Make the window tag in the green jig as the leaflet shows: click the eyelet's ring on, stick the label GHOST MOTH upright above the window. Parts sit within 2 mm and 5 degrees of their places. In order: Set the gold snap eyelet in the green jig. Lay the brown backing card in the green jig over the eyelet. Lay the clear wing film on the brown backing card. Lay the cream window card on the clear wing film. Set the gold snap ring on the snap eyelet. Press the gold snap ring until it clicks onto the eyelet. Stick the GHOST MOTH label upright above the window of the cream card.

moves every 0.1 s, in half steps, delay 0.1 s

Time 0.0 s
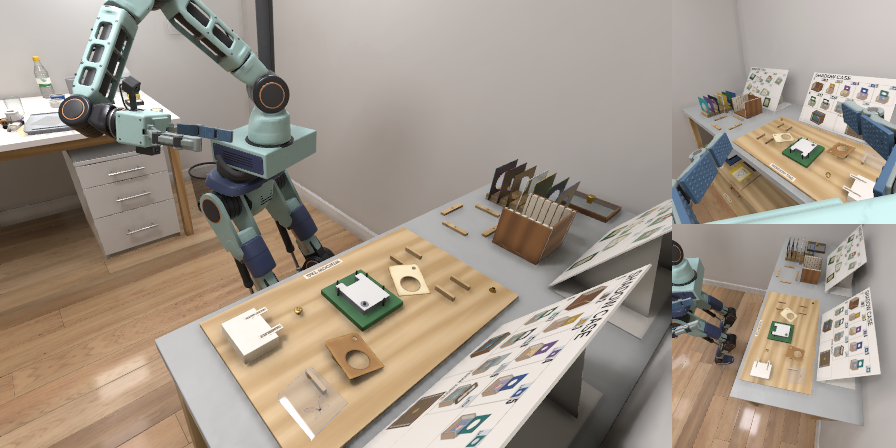C533 R446569427599508488490477403138e396505500

hold
B500498500
B499493500
B498487500
B496480500
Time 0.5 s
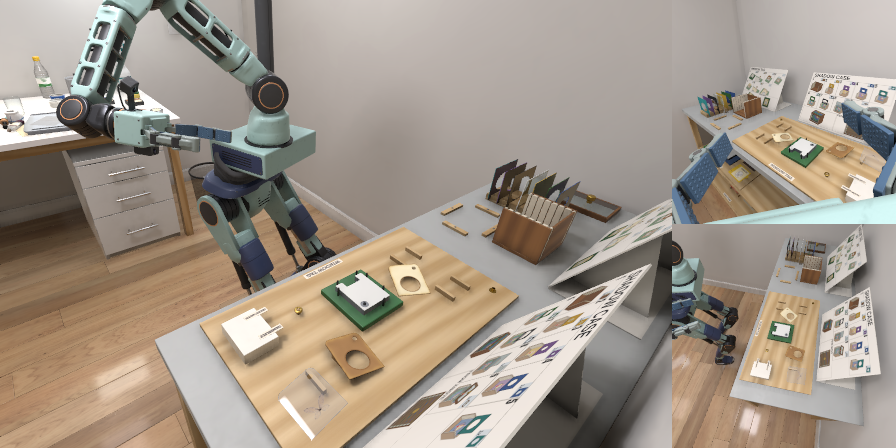C533 R445569425599508488490477403138e394505498

B495474500
B495470500
B495468500
B494467500
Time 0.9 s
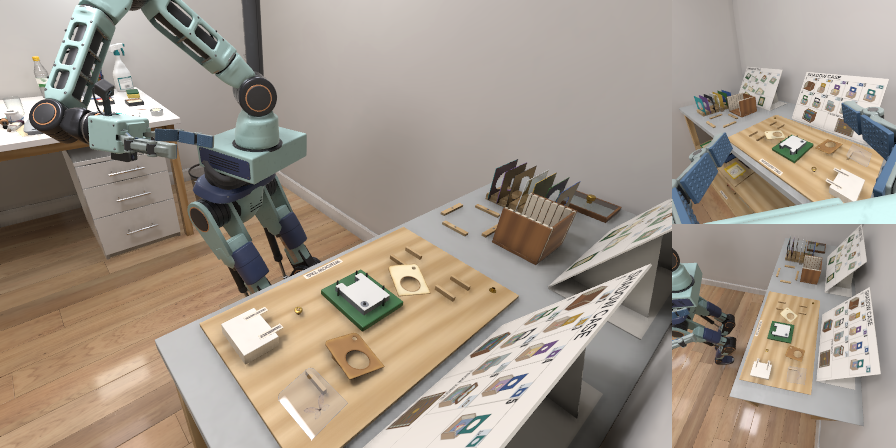C533 R437569415599508488490477403138e386505488

B494466500
B495468500
B495471500
B496475500
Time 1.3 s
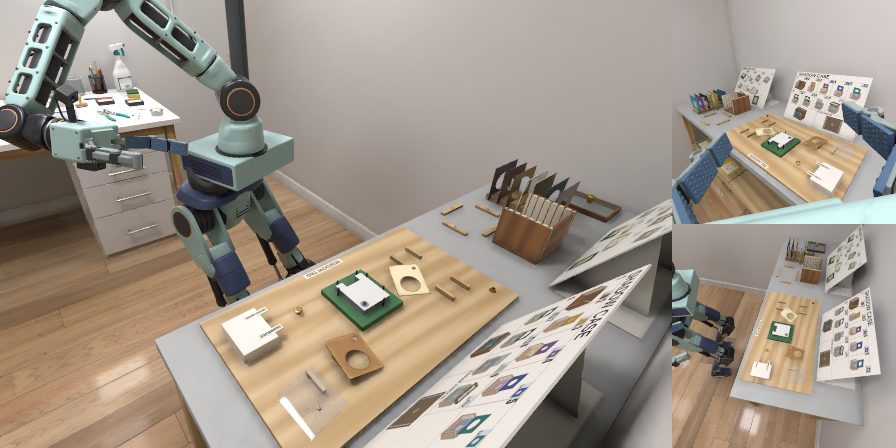C533 R428569404599508488490477403138e377505476

B497481500
B498487500
B498493500
hold
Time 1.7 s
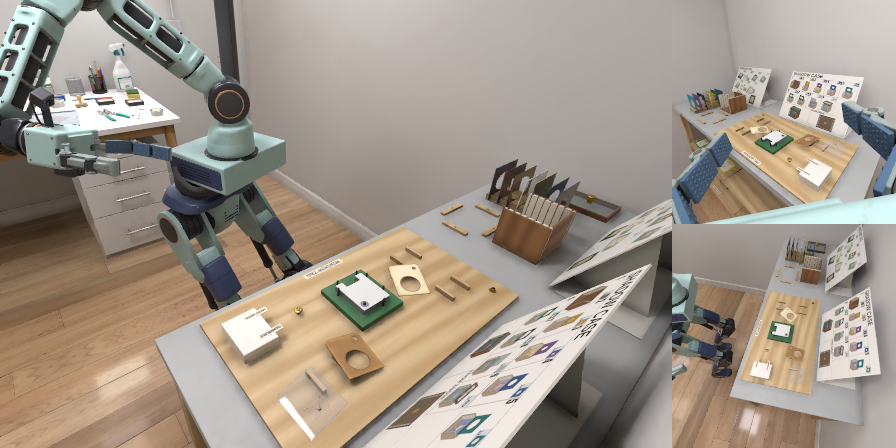C533 R424569399599508488490477403138e373505471

hold
hold
hold
hold
R502502500
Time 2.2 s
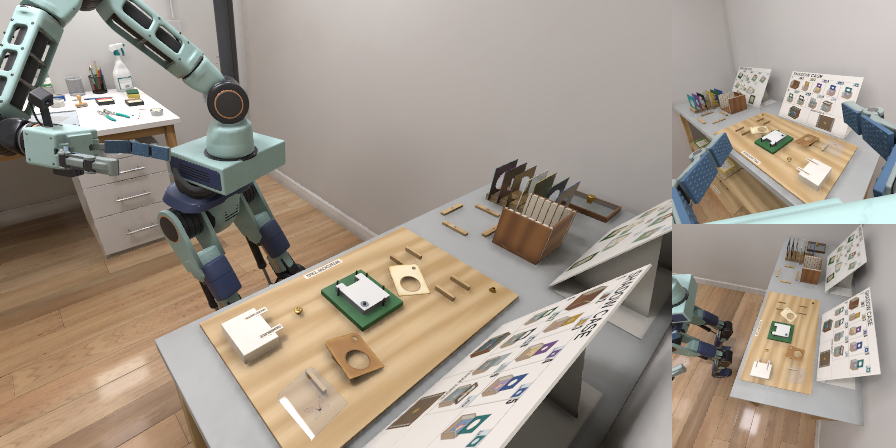C533 R424569399599508488490477403138e373505472

R508506493502500502500
R519514485504502504500
R532522476506502506500e501506488
R546532469509504509500e499508484
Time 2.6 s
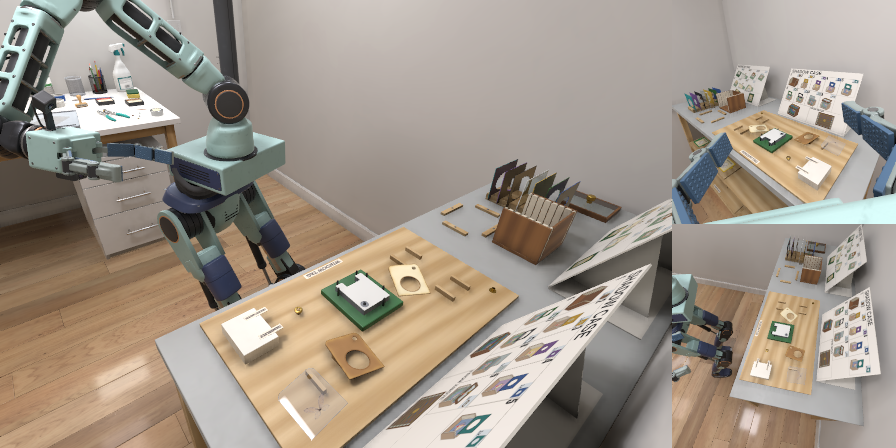C533 R428572396599510487489480403138e373506469

R556540462511506511500e505508480
R569546457513506513500e508508473
R579552452515508515500e510510469
R589556452515510517500e514510467
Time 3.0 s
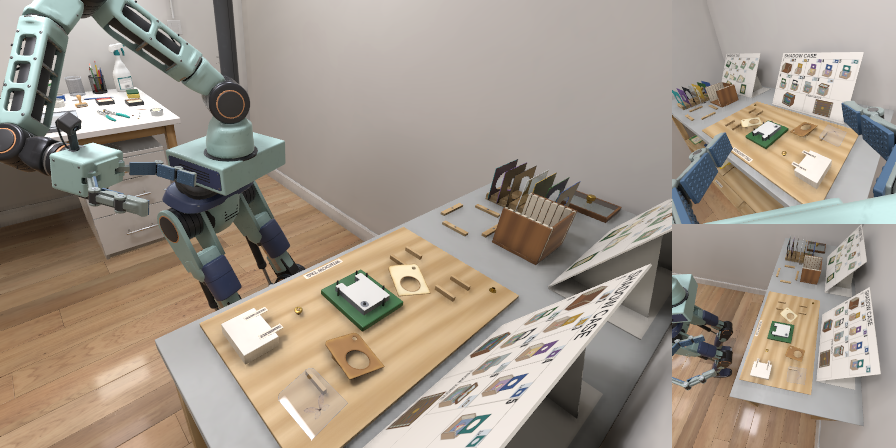C533 R442582387597520485487488402138e374509463

R597560453515512519500e518510465
R599558457515514521500e520510465
R604558461515516521500e521510462
R604556467515518521500e523510462
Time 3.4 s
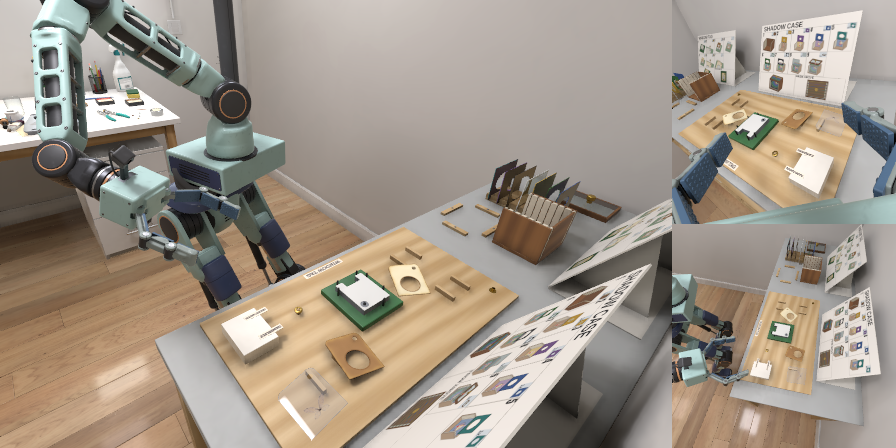C533 R464595377591535480479497402138e378512454

R606554475515518521500e527512460
R605550481513520521500e529514460
R597542487510520521500e529514462
R592534494509522519500e532512464
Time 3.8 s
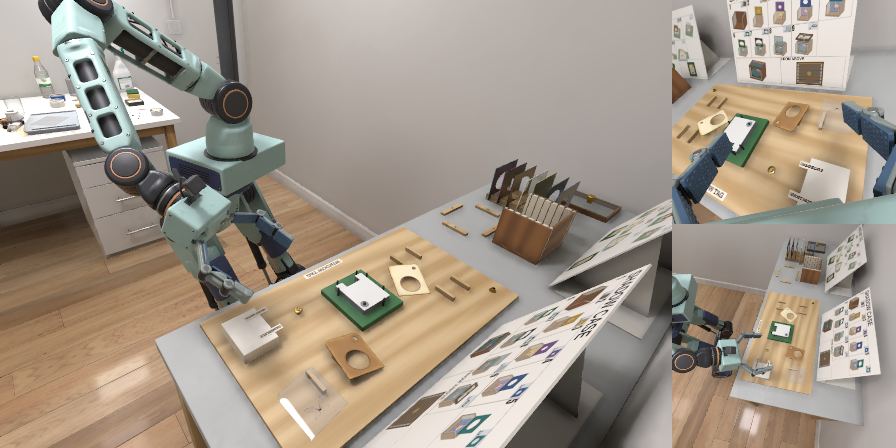C533 R486605372582550472466503406138e384516445

R584528500507522518500e532514464
R575524507505522516500
R565516510505520514500
R557510512503518512500e532514472
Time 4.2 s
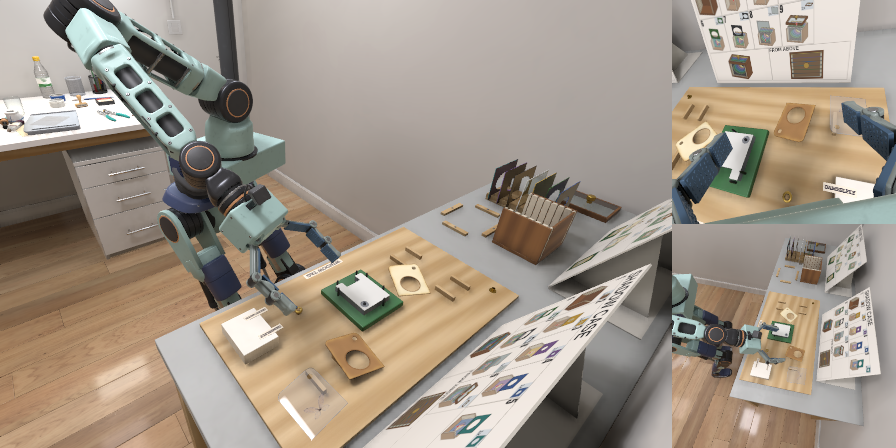C533 R503611373571560463452503413138e391519437

R549506515501518510500e528516474
R541504515501516508500
R533500514500514506500
R527498512500512504500
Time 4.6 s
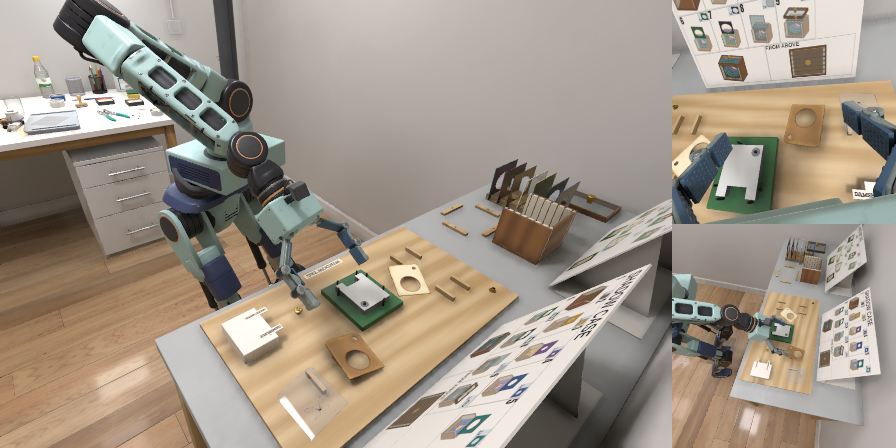C533 R513611376562565456441501419138e397521433

R519498509500508502500
R513498507500506502500e507510491
Re502508494
R502500502
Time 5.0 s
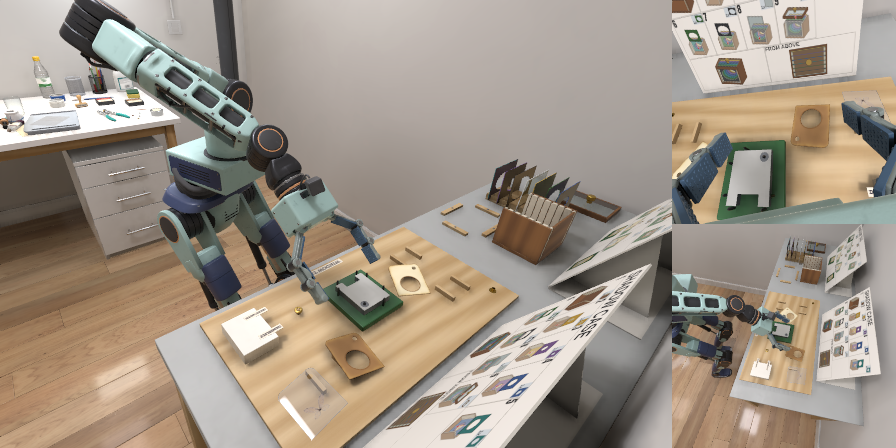C533 R516611378559566453437500422138e399523431

hold
hold
hold
R519498509500500500460
R543496519498500498460
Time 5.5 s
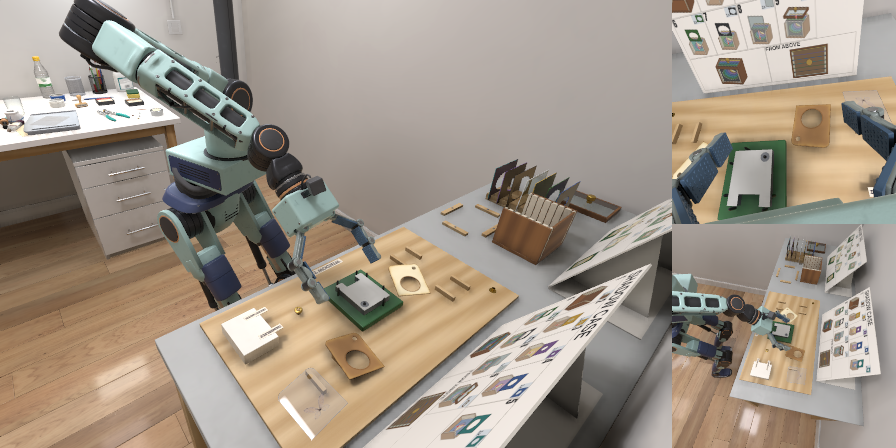C533 R516611378559566453437500422138e400523430

R572500531498500498460
R589504538498500498460
R599508543498500498460
R595514544498500498460
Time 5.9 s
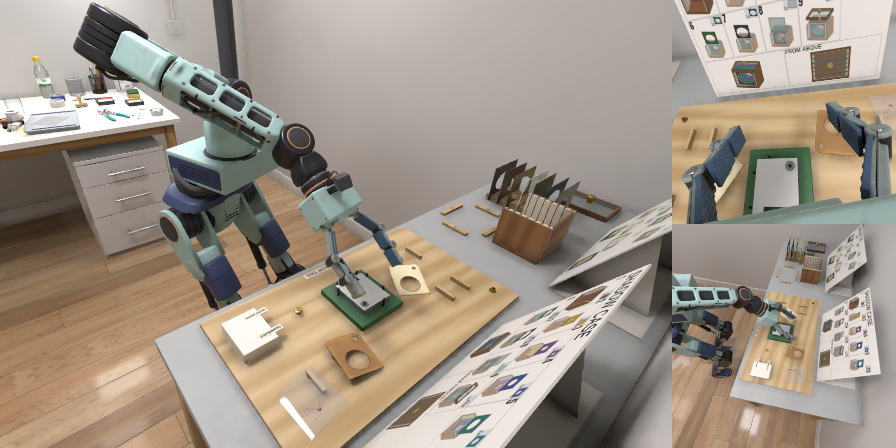C533 R533612385560564452437500422095e414529423

R595518544498500496460
R597520543e589546476
R597522543498500496500
R593524542
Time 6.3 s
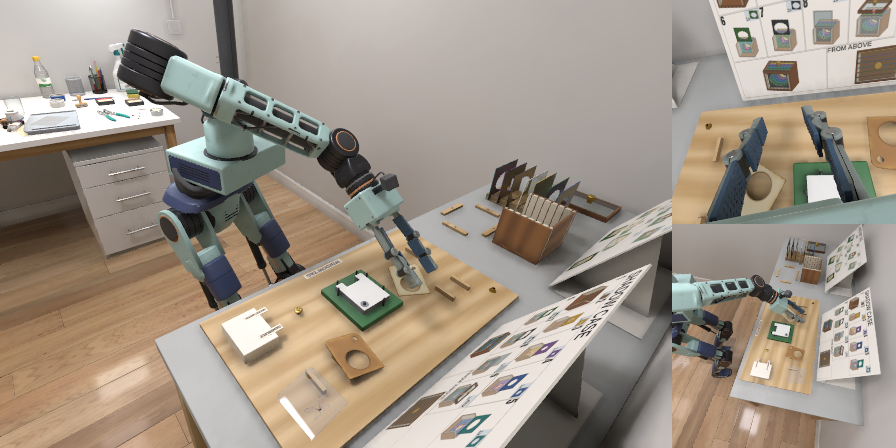C533 R554616394560563451437500422048e433538418

R595528542498500496500
R597530541
R593530542498500496500
R593532544e593552516
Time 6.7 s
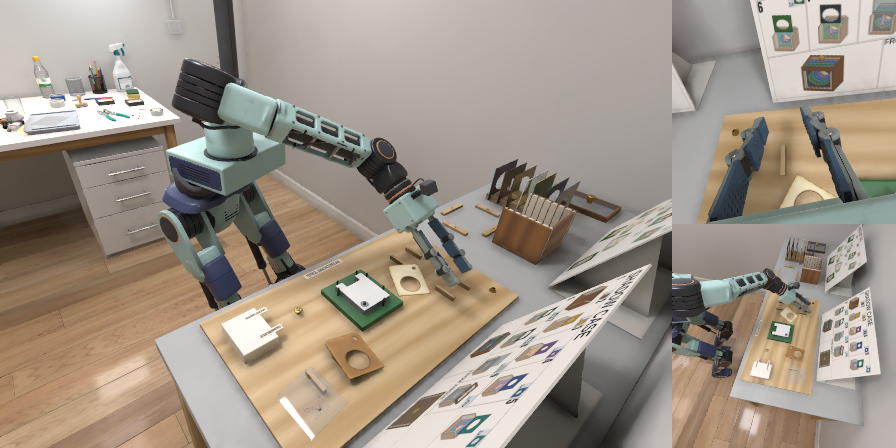C533 R575622403562561450437500422048e455547419

R591538540498500498500
R587540538498500496500
R568536531
R548528521
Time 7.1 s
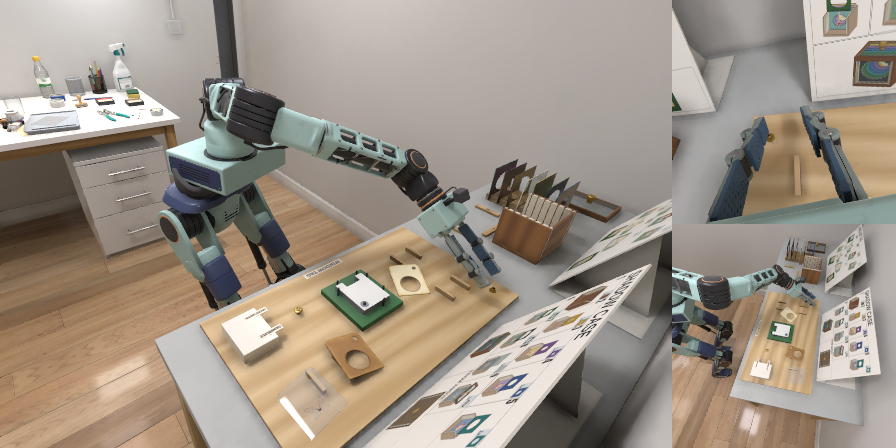C533 R594630412562559449437500422048e473557424

R523514508
R506504504
hold
hold
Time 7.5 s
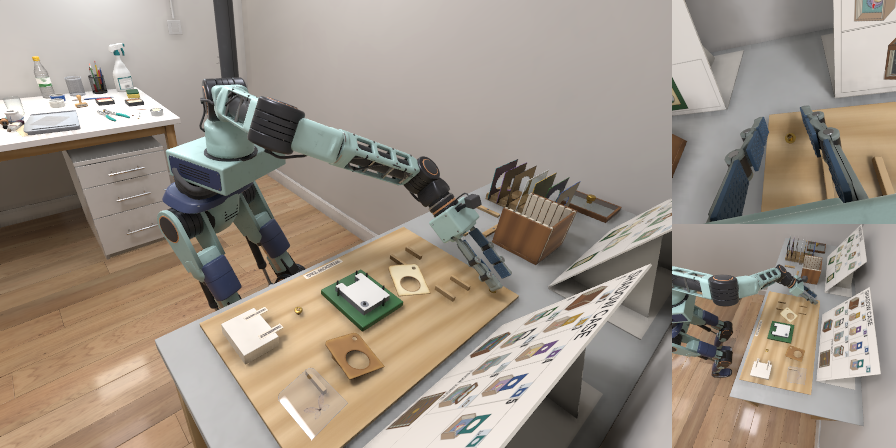C533 R598633414563559449437500422048e476559426

R498514502500500500479
R494524504
R496524502
R498516500
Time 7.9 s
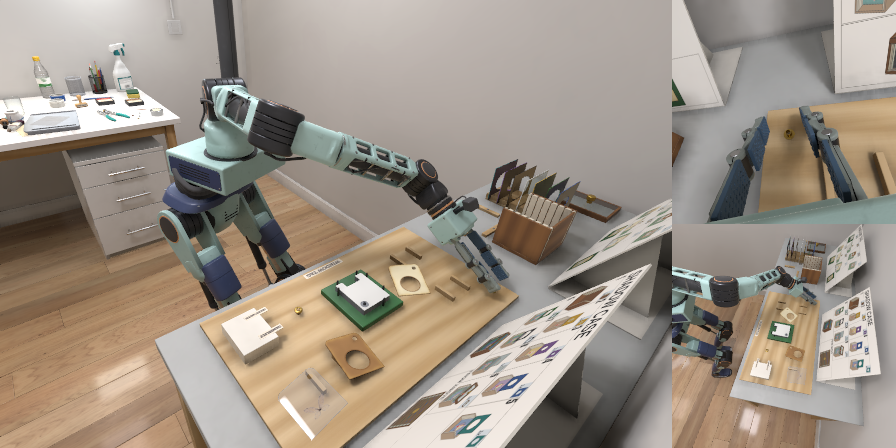C533 R598636415563559449437500422035e476561426

R500512500
hold
hold
hold
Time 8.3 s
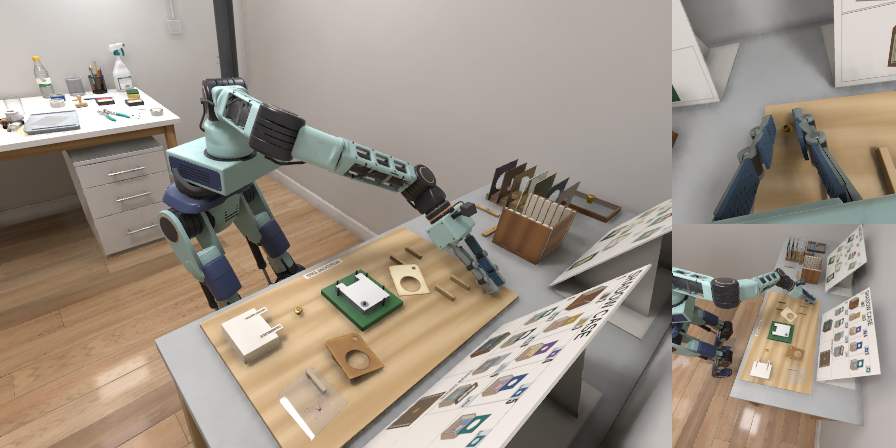C533 R598638415563559449437500422026e476562426

R500500500500500500473
hold
hold
hold
hold
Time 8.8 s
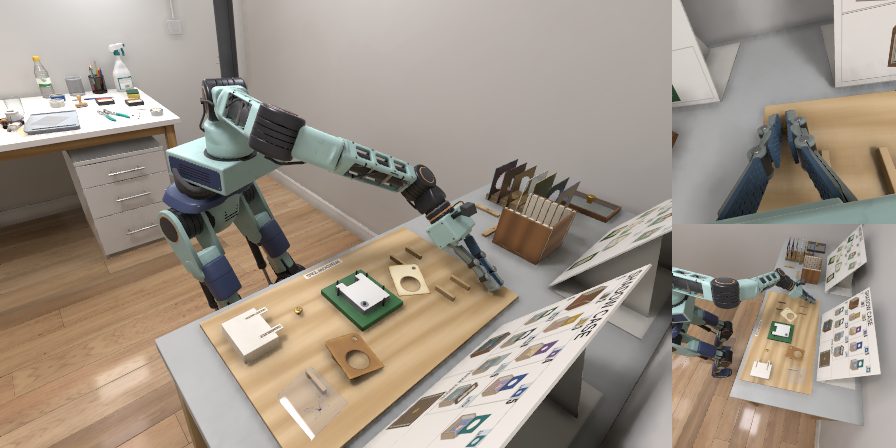C533 R598638415563559449437500422008e476562426

hold
hold
hold
R496492498
R490482497
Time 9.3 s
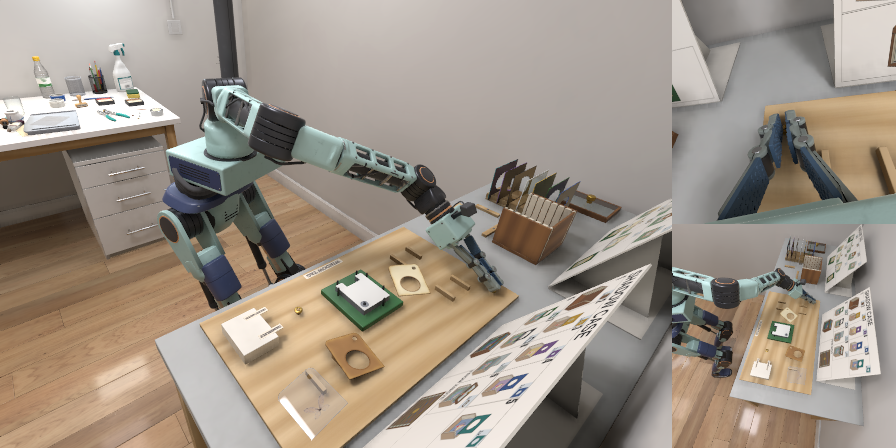C533 R597638415563559449437500422007e476562425

R463472489500504500500
R434470478500510500500
R414470474500512500500e436472472
R408474472500512500500
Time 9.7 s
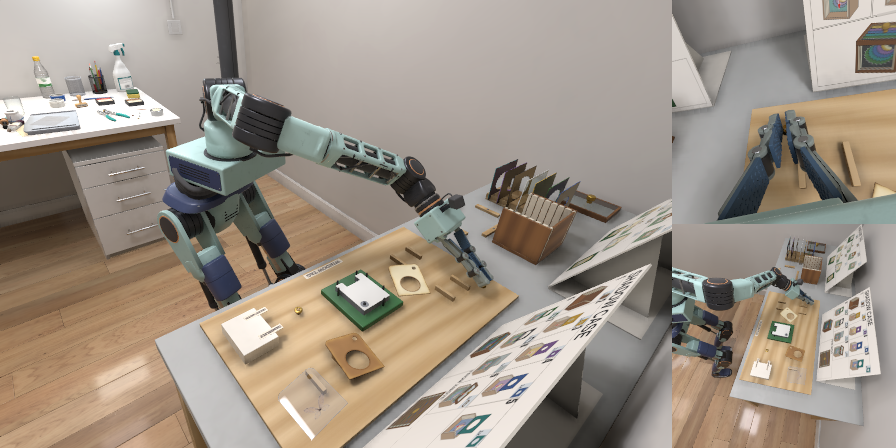C533 R585632411560558446433500426007e466556421

R402478469500514500500
R402482469500514502500
R402486469500514502500
R404488469500514500500
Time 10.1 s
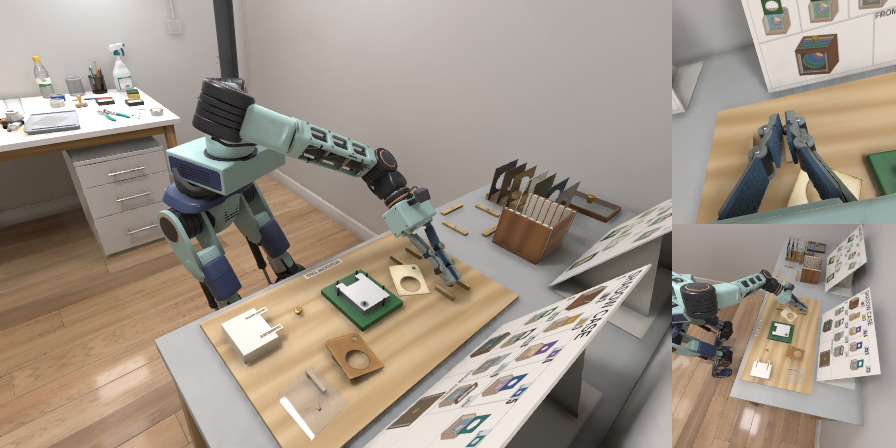C533 R564627405555558440426500432007e450549417

R402490469500516500500
R400492469500516502500e427484493
R400496469500514502500
R404498469500514500500
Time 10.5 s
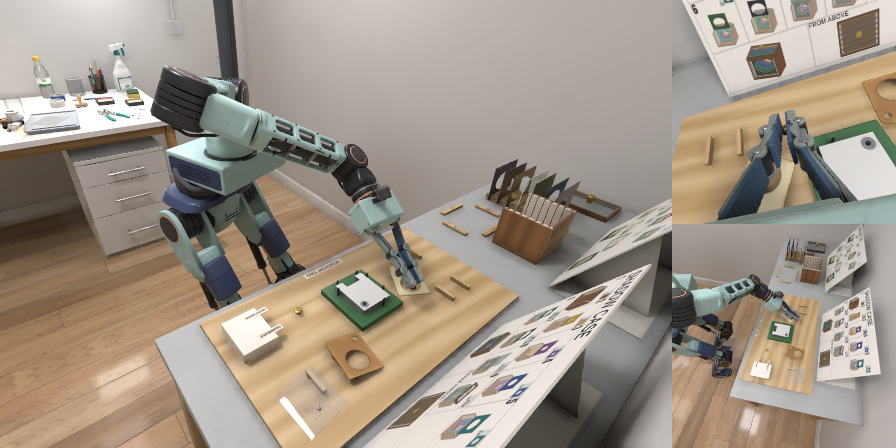C533 R542625398548558435420500440007e434546415

R406504470500514500500
R416512474500512502500
R440516480500510502500
R465516488
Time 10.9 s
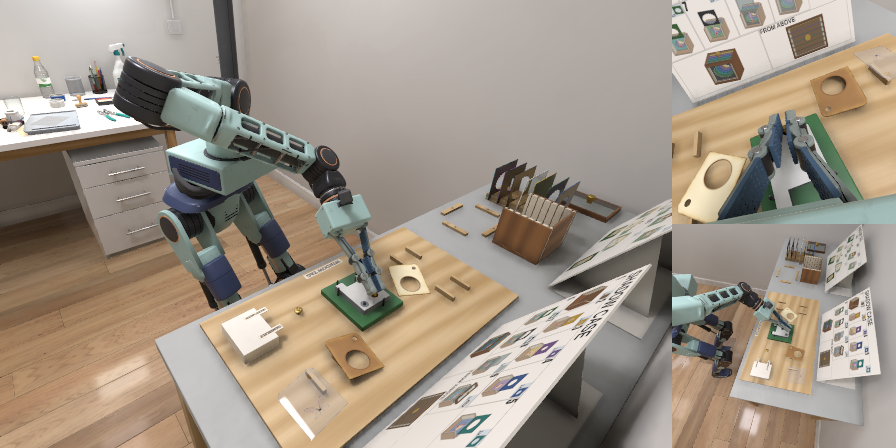C533 R525627393543558431415500447007e421544416

R486512495
hold
hold
hold
R502502500
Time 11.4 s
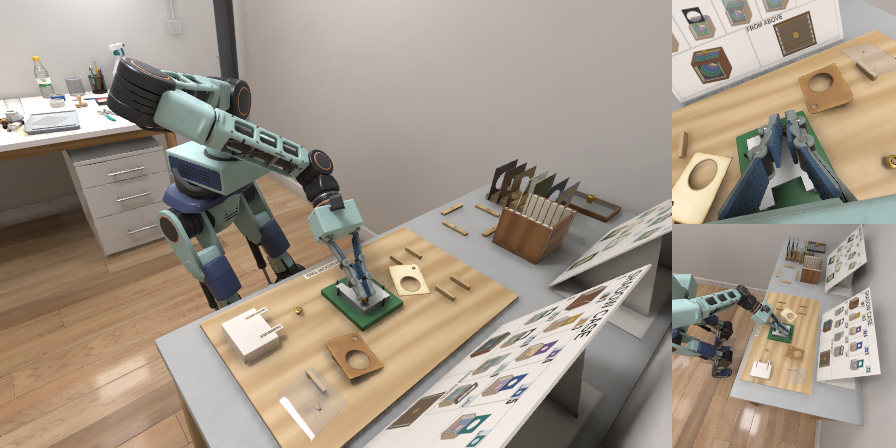C533 R523629392542559431414500448007e420545416

R502506498500500498500
hold
R500502498
hold
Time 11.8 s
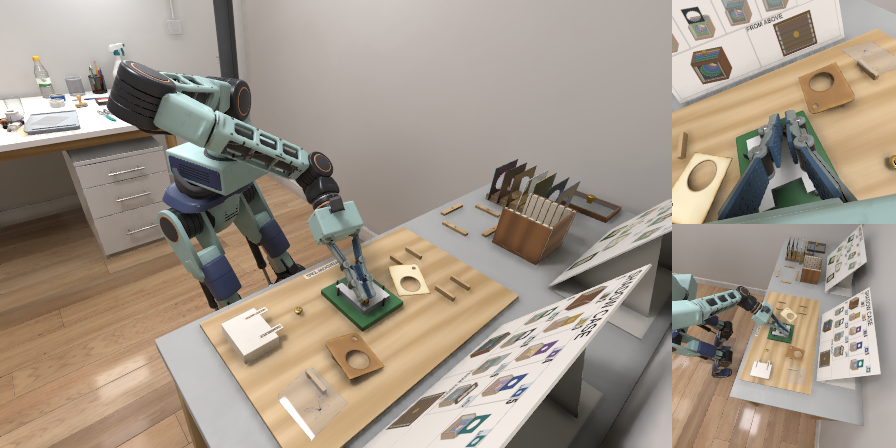C533 R523629392542558431414500448007e420546416

hold
R500504500
R500506500
R500508500
R500508500
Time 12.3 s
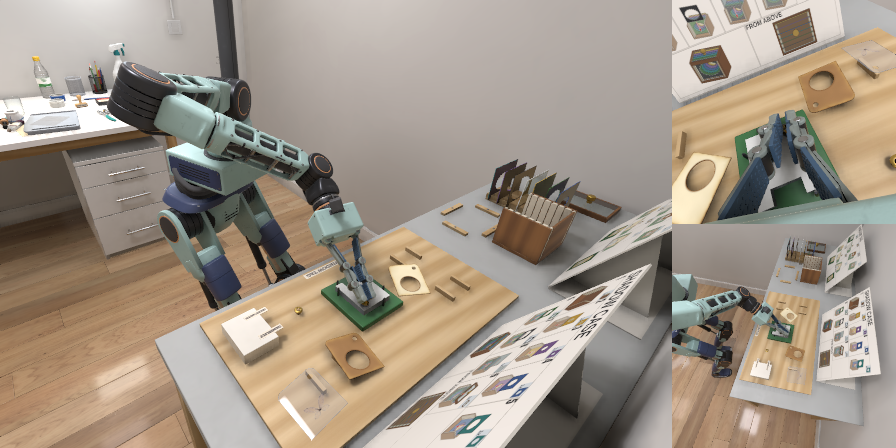C533 R523631392542558431414500448007e420547416

hold
hold
hold
R500500500500500500524
hold
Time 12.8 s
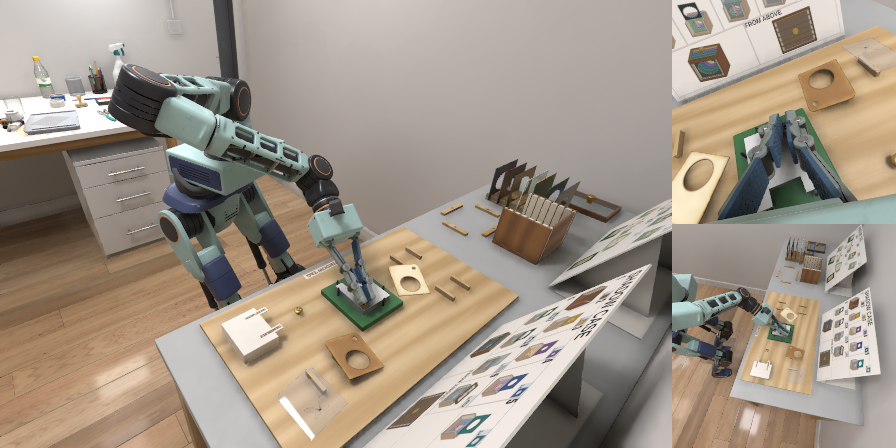C533 R523631392542558431414500448008e420547415

hold
hold
hold
hold
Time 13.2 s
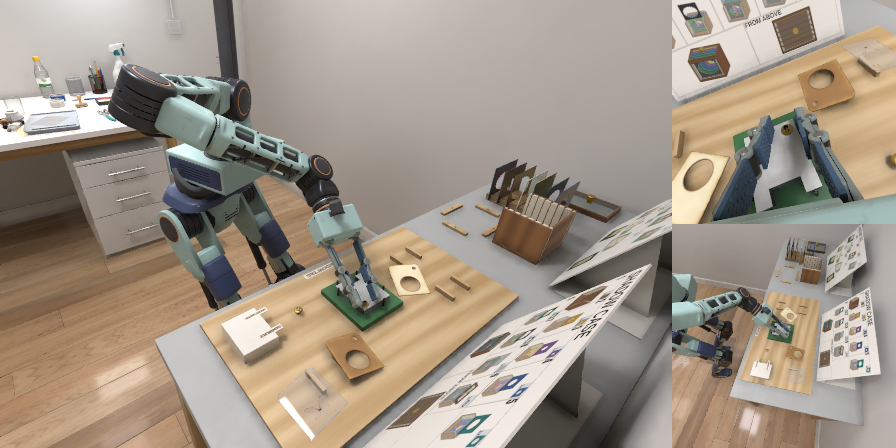C533 R523631392542558431414500448032e420547415

R500494500
R500484500
R500482500
hold
hold
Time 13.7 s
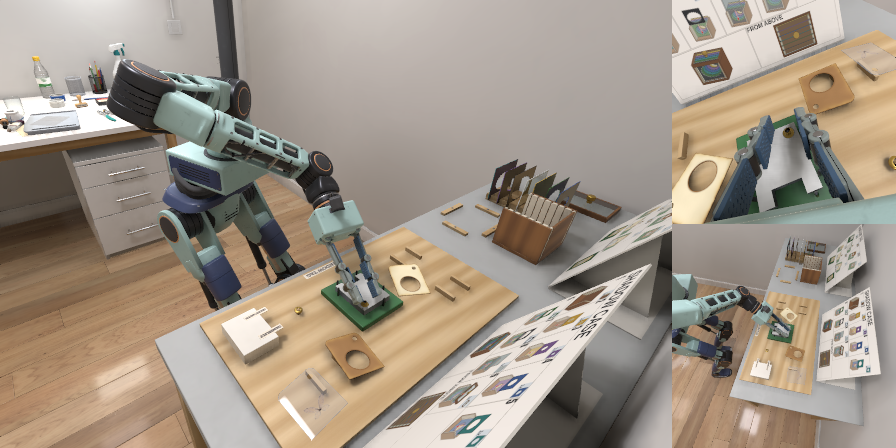C533 R523628392542558431414500448032e420545416

hold
R498496496500492500540
R497494490500484502540
R495494482502474502540
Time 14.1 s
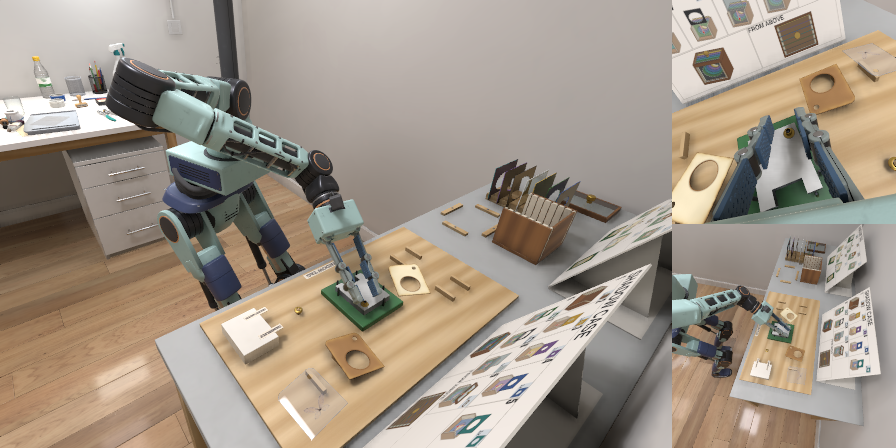C533 R523628391545558432416500445039e417543417

R494494476502466502540
R492496474502462502540
R494498476502460504529
R496498476502460504500
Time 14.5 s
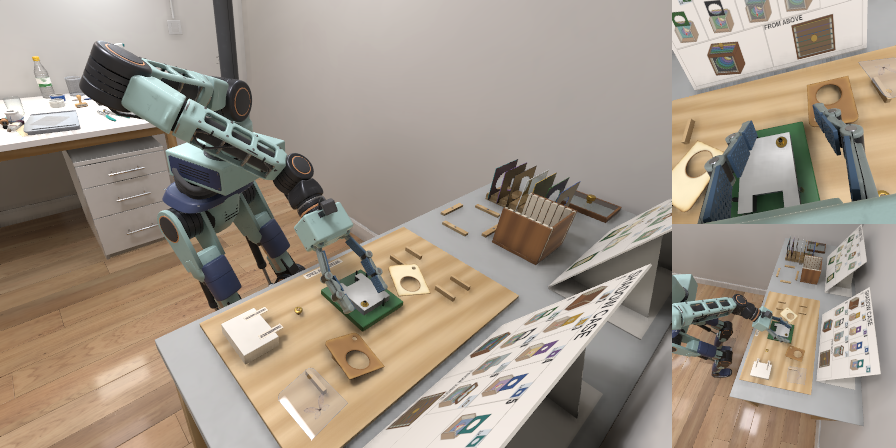C533 R522627386559561446432500426094e405537422

R494498474502462504500
R494502474502462504500
R496502476502462502500
R496502476500462502500
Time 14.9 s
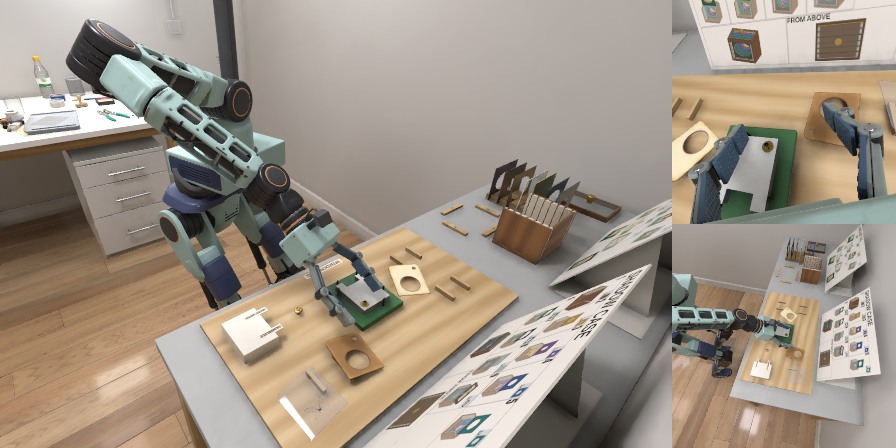C533 R521627380570563466457499410101e404531425

R496502476500462504500
R496504476500462504500
R498504478500462504500
R496506476500462504500
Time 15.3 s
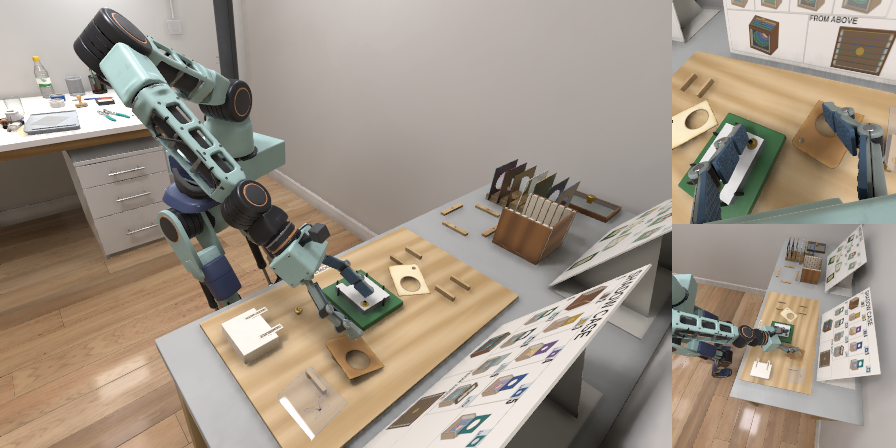C533 R520628375575565487484498401101e411529424

R496506476500464504500
R496506476498464504500
R498506476498462504500
R498510478498462502500
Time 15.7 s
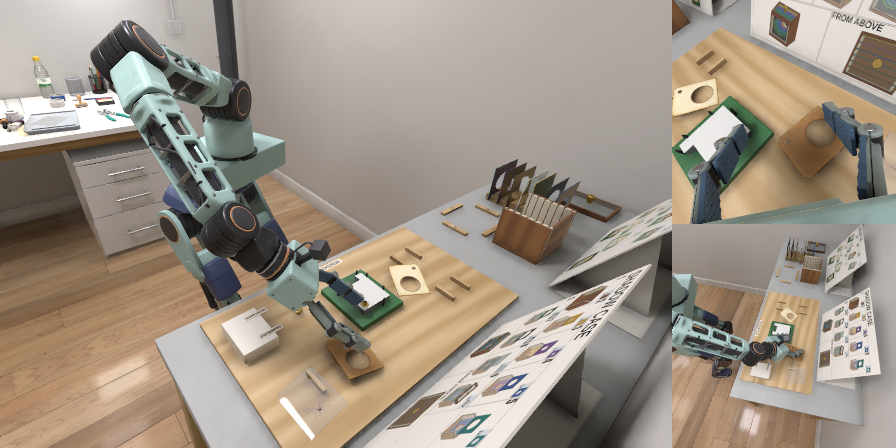C533 R519629370573567508513498401101e420535419

R496512476498462502500
R496512476498464504500
R498512478498466504500
R499512482498470502500
